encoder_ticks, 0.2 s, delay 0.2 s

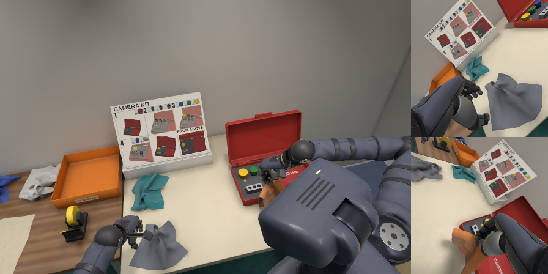R joints 106 63 -101 129 75 -63 45, 453 -182 181, -6 -2 -100, 89 45 -6, 0, tips 16 48 121, 17 62 126, 4 56 124, -12 52 121, -27 54 109. L joints 69 85 -73 121 75 -51 18, 479 335 132, 3 -1 -100, -93 37 -3, 45, tips 15 -17 124, 21 -77 126, 4 -77 125, -13 -78 122, -28 -80 110. Torso joints 648. Base. Camera -77 249 977, 72 -26 -64, -39 -92 -7
3251,2769,902,3521,2902,1334,2557,0,16,48,121,17,62,126,4,56,124,-12,52,121,-27,54,109,2834,3013,1222,3420,2903,1469,2256,45,15,-17,124,21,-77,126,4,-77,125,-13,-78,122,-28,-80,110,648,0,0,2048

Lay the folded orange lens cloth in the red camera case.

3277,2869,874,3551,2874,1289,2615,0,20,71,108,20,39,117,5,48,121,-12,52,121,-27,54,109,2835,3013,1222,3420,2902,1469,2257,45,15,-17,124,21,-76,125,4,-76,125,-13,-78,122,-28,-80,110,648,0,0,2048
